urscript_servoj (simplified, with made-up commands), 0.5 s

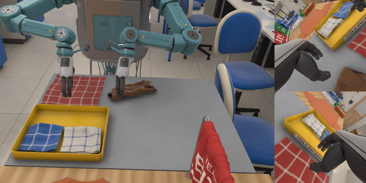R joints 82 43 -87 115 39 -75 74, 523 -145 86, 2 0 -100, 100 8 2, 52, tips 15 13 124, 21 80 125, 4 80 126. L joints 71 28 -74 114 31 -90 72, 504 68 88, 1 0 -100, -100 7 -1, 51, tips 15 -14 124, 21 -80 125, 4 -80 125. Torso joints 270. Base. Camera 1394 117 685, -83 2 -56, -1 100 5
right: servoj([1.4373, 0.7470, -1.5251, 2.0125, 0.6791, -1.3063, 1.2891])
right: rq_move(117)
right: set_thumb([0.015, 0.013, 0.124])
right: set_index([0.021, 0.080, 0.125])
right: set_middle([0.004, 0.080, 0.126])
left: servoj([1.2308, 0.4863, -1.3002, 1.9820, 0.5449, -1.5771, 1.2608])
left: rq_move(119)
left: set_thumb([0.015, -0.014, 0.124])
left: set_index([0.021, -0.080, 0.125])
left: set_middle([0.004, -0.080, 0.125])
set_torso([0.270])
set_base([0.000, 0.000, 0.0000])

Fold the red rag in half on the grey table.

right: servoj([1.4269, 0.7501, -1.5398, 2.0650, 0.6619, -1.3301, 1.3255])
right: rq_move(116)
right: set_middle([0.004, 0.081, 0.126])
left: servoj([1.2373, 0.4279, -1.3232, 1.9267, 0.5306, -1.5667, 1.2681])
left: rq_move(118)
left: set_thumb([0.015, -0.013, 0.124])
